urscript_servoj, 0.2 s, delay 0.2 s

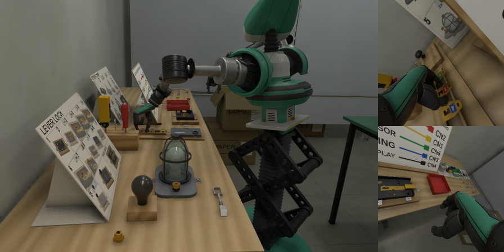R joints -31 134 41 132 68 -55 89, 462 -141 162, 1 0 -100, 100 0 1, 34, tips 15 13 125, 15 80 126, 6 44 74, -10 40 66, -21 39 59. L joints 110 64 -124 107 49 -78 94, 503 382 24, -15 15 -98, -73 -68 0, 14, tips 15 -25 124, 15 -64 125, 6 -44 72, -10 -40 64, -22 -39 58. Torso joints 223. Base. Camera -545 1264 488, 61 -73 -31, -76 -65 4
servoj([-0.5488, 2.3369, 0.7190, 2.2960, 1.1849, -0.9602, 1.5485]) # right
rq_move(164) # right
set_thumb([0.015, 0.013, 0.125]) # right
set_index([0.015, 0.080, 0.126]) # right
set_middle([0.006, 0.044, 0.074]) # right
set_ring([-0.010, 0.040, 0.066]) # right
set_little([-0.021, 0.039, 0.059]) # right
servoj([1.9200, 1.1122, -2.1635, 1.8704, 0.8588, -1.3581, 1.6378]) # left
rq_move(218) # left
set_thumb([0.015, -0.025, 0.124]) # left
set_index([0.015, -0.064, 0.125]) # left
set_middle([0.006, -0.044, 0.072]) # left
set_ring([-0.010, -0.040, 0.064]) # left
set_little([-0.022, -0.039, 0.058]) # left
set_torso([0.223])
set_base([0.000, 0.000, 0.0000])

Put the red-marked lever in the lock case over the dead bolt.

servoj([-0.5496, 2.3380, 0.7194, 2.2948, 1.1855, -0.9600, 1.5483]) # right
set_index([0.016, 0.081, 0.126]) # right
set_ring([-0.010, 0.040, 0.065]) # right
servoj([1.9877, 1.1640, -2.1187, 1.9628, 0.8698, -1.3712, 1.4859]) # left
rq_move(255) # left
set_thumb([0.016, -0.032, 0.123]) # left
set_index([0.016, -0.060, 0.125]) # left
set_middle([0.007, -0.044, 0.067]) # left
set_ring([-0.010, -0.040, 0.061]) # left
set_little([-0.021, -0.040, 0.055]) # left
set_base([0.000, 0.000, -0.0006])
